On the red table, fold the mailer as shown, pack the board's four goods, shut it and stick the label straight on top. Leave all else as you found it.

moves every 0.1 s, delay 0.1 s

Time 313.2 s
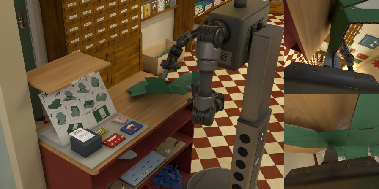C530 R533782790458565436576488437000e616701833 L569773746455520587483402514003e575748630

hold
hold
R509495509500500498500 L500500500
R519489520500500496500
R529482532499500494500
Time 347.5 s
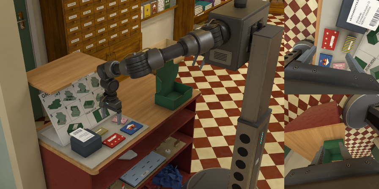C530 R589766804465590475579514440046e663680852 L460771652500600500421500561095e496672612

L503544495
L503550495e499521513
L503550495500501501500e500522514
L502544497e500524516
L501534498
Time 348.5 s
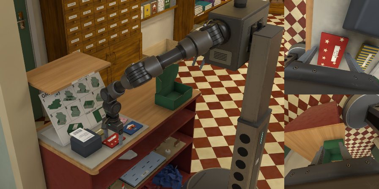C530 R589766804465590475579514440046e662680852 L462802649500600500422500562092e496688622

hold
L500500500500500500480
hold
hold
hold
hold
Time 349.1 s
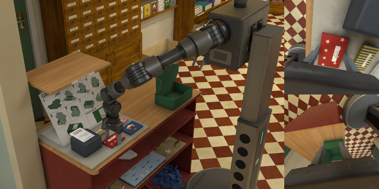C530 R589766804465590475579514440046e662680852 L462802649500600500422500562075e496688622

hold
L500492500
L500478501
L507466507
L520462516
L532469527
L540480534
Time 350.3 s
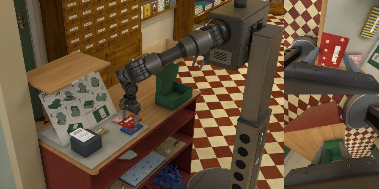C530 R589766804465590475579514440046e662680852 L486784671499600500421499562075e495682620

L546493540
L546493540
L547493540e494511548
L547493540e492503557
L547493540e492495566
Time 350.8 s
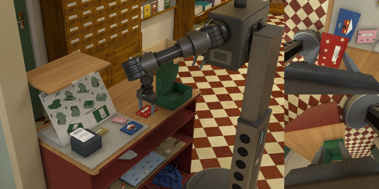C530 R589766804465590475579514440046e662680852 L508781691499600500422499562075e492688638

L546493540e496492572
L546493539e502491574
L546493540e508489577
L545494540e515492575
L541496543e521490573
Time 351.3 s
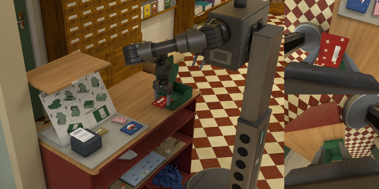C530 R589766804465590475579514440046e662680852 L531777711499600500422499562075e490685674

L537499547e526493567
L531501552e528497557
L528503554
L521504556
L513505558
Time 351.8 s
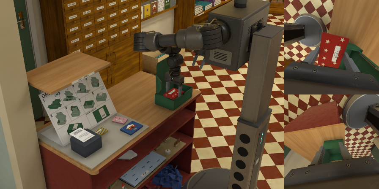C530 R589766804465590475579514440046e662680852 L548777736500600500422500562075e503682705

L506505553
L501504543
L500502527
L499500512
hold
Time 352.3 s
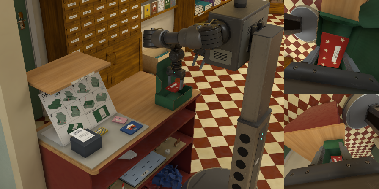C530 R590766804465590475579514440046e662680852 L551779759500600500422500562075e514684719

hold
hold
L499514500
L499529501e508516500
L499544501e513525500
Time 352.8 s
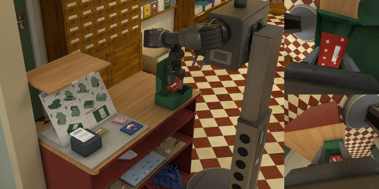C530 R589766804465590475579514440046e662680852 L551781760500600500422500562075e515685720

L499548501
L499543500
L500531500
L500516500
hold
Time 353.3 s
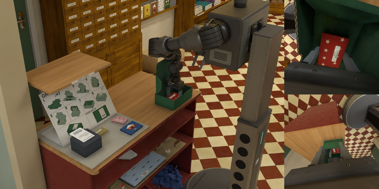C530 R589766804465590475579514440046e662680852 L551801760500600500422500562075e522697719

L499500500
hold
hold
hold
L500500500500500500510
hold
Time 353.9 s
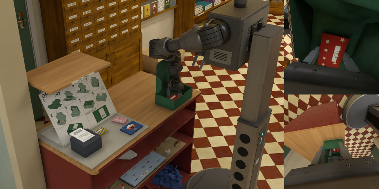C530 R589766804465590475579514440046e662680852 L550803760500600500422500562075e522698719

hold
hold
L500497499
L500485499
L500470500
L501454499e484470503
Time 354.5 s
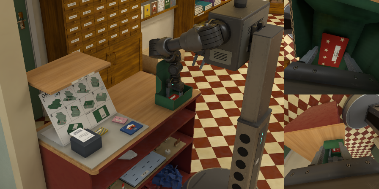C530 R589766804465590475579514440046e662680852 L550801760500600500422500562085e521697719

L501448494e481465501
L501455477
L500469458
L496481444
L490488440
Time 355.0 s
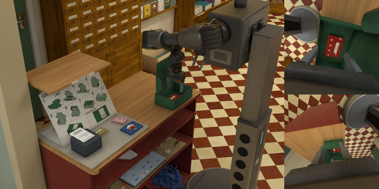C530 R590766804465590475579514440046e662680852 L551780752499600501422499562085e511684715

L483494441
L476497444e470495454
L468499447e470494447
L463501452e472494442
L457505456e475494438
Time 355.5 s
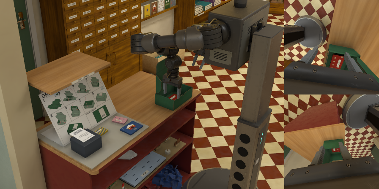C530 R589766804465590475579514440046e662680852 L542776724499600501422499562085e496682694

L453507461
L451508463
L450508464
L450508465500499500500
L450508464e497490448
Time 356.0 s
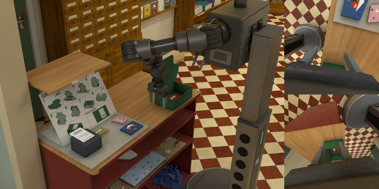C530 R589766804465590475579514440046e662680852 L520780704500600500422500562085e487679662

L451508465
L451508465
L451508465
L453507466
L461506472
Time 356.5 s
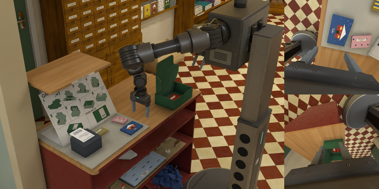C530 R589766804465590475579514440046e662680852 L495784686500600500421500561085e488675639

L471504479e502496487
L484502489e500496496
hold
L500500500
hold
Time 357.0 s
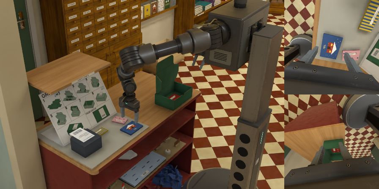C530 R589766804465590475579514440046e662680852 L483786677500600500421500561085e489673632

hold
hold
L499507498500500500512
L498514496
L497522494
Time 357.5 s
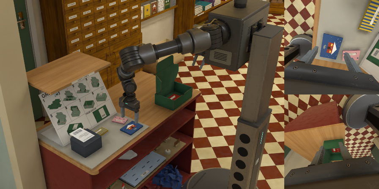C530 R589766804465590475579514440046e662680852 L483787676500600500421500561085e489674632

L497525495
L498524496
L499521498
L500517500
L501514500
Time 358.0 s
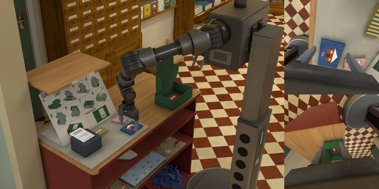C530 R589766804465590475579514440046e662680852 L482798674500600500421500561097e490681635

L501508500
L500503500
hold
hold
hold
L500500500500500500481
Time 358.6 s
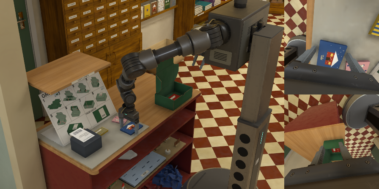C530 R589766804465590475579514440046e662680852 L482802674500600500421500561097e490684636

hold
hold
hold
L500493500
L501481500
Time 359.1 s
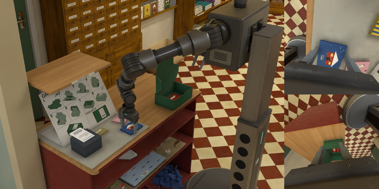C530 R589766804465590475579514440046e662680852 L482802674500600500421500561080e490684636

L506468505
L516462512e495476496
L527466521
L537477527
L543487532
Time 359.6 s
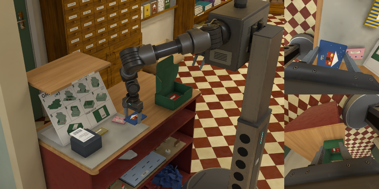C530 R589766804465590475579514440046e662680852 L489787680500600500421499561080e489675634

L545491534
L545491534
L546491533e498505544
L546491533
L545491533
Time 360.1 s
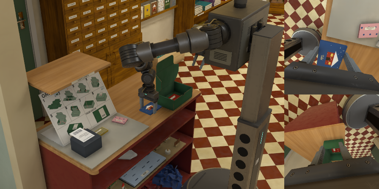C530 R589766804465590475579514440046e662680852 L511782697500600500421499561080e487678650

L545491534
L546491534
L545491534e514505560
L544492534e518503561
L541494537
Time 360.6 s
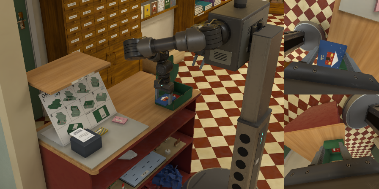C530 R589766804465590475579514440046e662680852 L533777714500600500421499561080e490681677

L537497542
L531500547500501499500
L526503549
L518504551500500500500
L508505552e525499535
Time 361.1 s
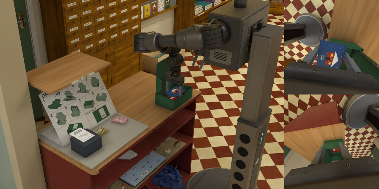C530 R589766804465590475579514440046e662680852 L549777737501600500422501562080e502683703

L499505547e520497527
L494504538
L494503523
L496501510
hold
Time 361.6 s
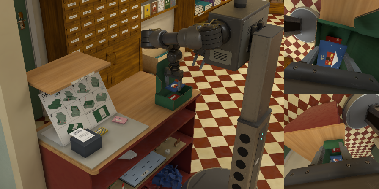C530 R589766804465590475579514440046e662680852 L548780755500600499421500562080e511683716

hold
hold
L500512500
L499525500
L499538500
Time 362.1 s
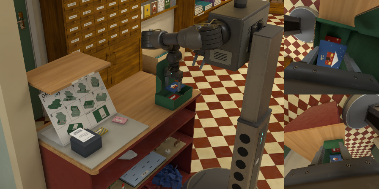C530 R590766804465590475579514440046e662680852 L548782755500600500421500562080e511684716

L498543500
L499538500
L499527500
L500514500
hold
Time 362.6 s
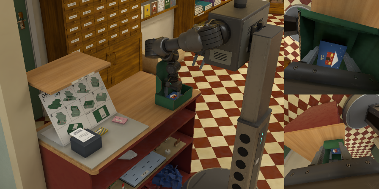C530 R589766804465590475579514440046e662680852 L547800756500600500421500562080e516696715

hold
L500499500
hold
L500499500500500500510
hold
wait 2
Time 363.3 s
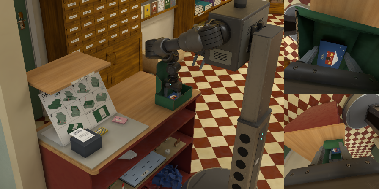C530 R589766804465590475579514440046e662680852 L547800756500600500421500562090e517697715

L500493500e498492502
L500479500
L501463498
L502452493499500501500
L504454480496500503500e489469504
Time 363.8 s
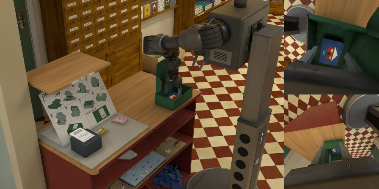C530 R589766804465590475579514440046e662680852 L547790755500600500421500562090e514691715

L507466462493500505500e496469510
L504480448492500506500e495470507
L493489442494500504500e487475495
L480493442497500502500e476484477
L471496444e469491463
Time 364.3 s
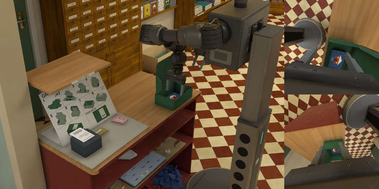C530 R590766804465590475579514440046e662680852 L548777735493599491421500562090e509677716

L462499450499500500500e466498451
L456502459e467500445
L451504466e470497443
L448505471
L446505472500500501500
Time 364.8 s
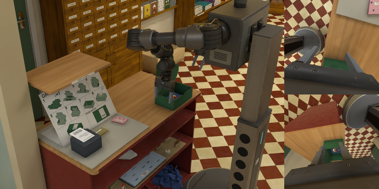C530 R589766804465590475579514440046e662680852 L528777713493599491421500562090e494674692

L446505472
L446505472e487498443
L446505472e491500445
L447505473e494497452
L446504473e497495460
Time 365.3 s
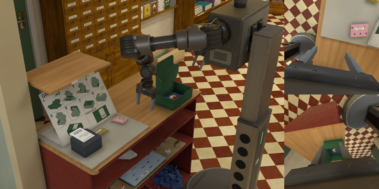C530 R589766804465590475579514440046e662680852 L501780699492599491421500562090e486672665

L446504473501499501500e498493464
Re498497501 L446505473
L446505472
L446504472
L447505472e502505484
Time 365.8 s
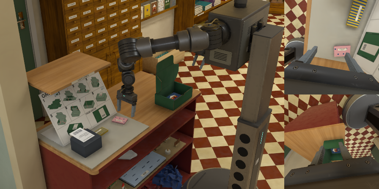C530 R589766804465590475579514440046e662679852 L474782684492599491421499561090e486670648

L446505473e503510487
L446505473500500501500e503512492
L447505473e503509500
L453504476
L463502482
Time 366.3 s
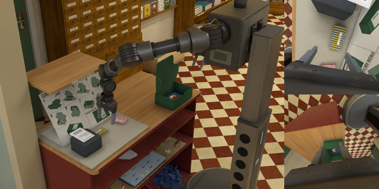C530 R589766804465590475579514440046e662679852 L448785670492599492421499561090e487674643

L477501489500500501500
hold
L497500499
hold
hold
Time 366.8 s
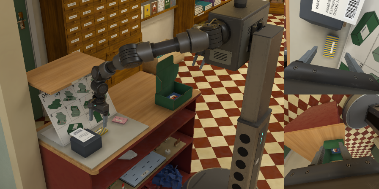C530 R589766804465590475579514440046e662679852 L440785666491599492421498561090e487677647

hold
L501507500500500500477
L501515500
L501522500
L501525500
L501525501
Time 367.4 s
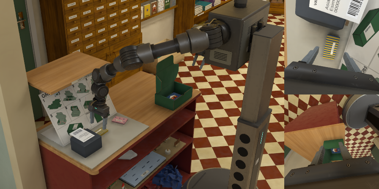C530 R590766804465590475579514440046e662679852 L440790666491599492421498561073e488681649

L501522500
L500517500
L500513499
L500508500
L500503500
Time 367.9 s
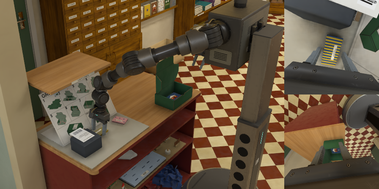C530 R589766804465590475579514440046e662679852 L440800666491599492421498561067e490690655

hold
hold
hold
L500500500500500500481
hold
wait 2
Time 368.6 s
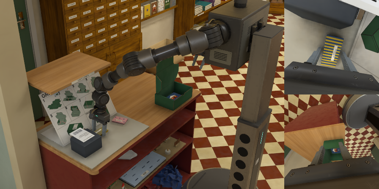C530 R589766804465590475579514440046e662679852 L440801666491599492421498561056e491691655

hold
hold
L500492500
L500479500
L507468504
L520463510
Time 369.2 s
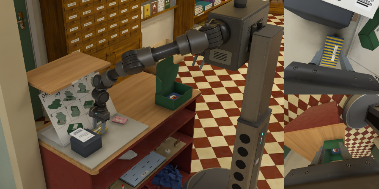C530 R589766804465590475579514440046e662679852 L440796666491599491421498561050e490687653

L534468517e493468475
L544479522e496477484
L551490525
L553494527
L552495526
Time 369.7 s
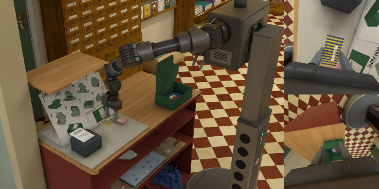C530 R590766804465590475579514440046e662679852 L459785676490599492421497561050e487674643

L551494527500500499500
L552495526
L553494527499501499500e498501522
L552495526e499503528
L551494527e500505530
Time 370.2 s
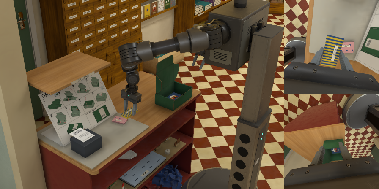C530 R589766804465590475579514440046e662679852 L485782690491599491421498562050e487675647

L552494526500500499500e502507533
L552494526e503507537
L552494526e505507542
L552494527e508508547
L552494527e511504553
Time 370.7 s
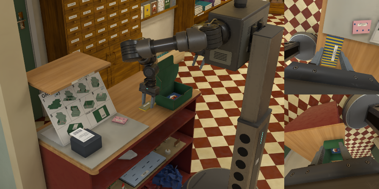C530 R589766804465590475579514440046e662679852 L510779703491599491421499562050e487678665

L552494527499500499500e514498559
L551494527e519497561
L551495527e524494563
L548496531e529495561
L541498538e531499554
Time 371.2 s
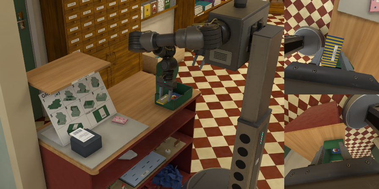C530 R589766804465590475579514440046e662679852 L536776718492599490422500562050e495678694

L534500545e532503546
L529503549e533500543
L520504552e532497538
L509505555e528496531
L500505550
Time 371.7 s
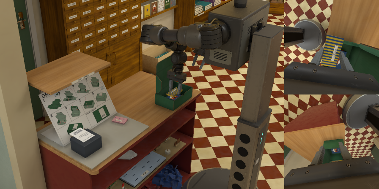C530 R589766804465590475579514440046e662679852 L550777741492599490421500562050e511677718

L495505538
L495503524
L497501511
hold
hold
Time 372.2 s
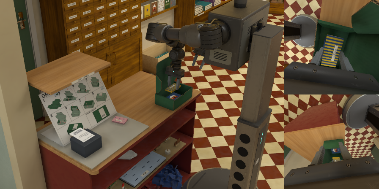C530 R589766804465590475579514440046e662679852 L548779756492599490421500562050e519677726

L499500499
L499502499
L499510500
L499521500
L499532501
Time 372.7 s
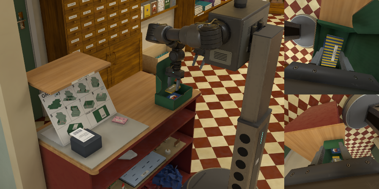C530 R589766804465590475579514440046e662679852 L548782756492599490421500562050e519678725

L499537501
L499533501
L500523500e506523494
L500512500
hold
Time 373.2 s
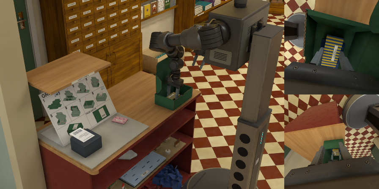C530 R589766804465590475579514440046e662679852 L547796756492599490421500562050e523690725

hold
hold
L500500500500500500510
hold
hold
hold
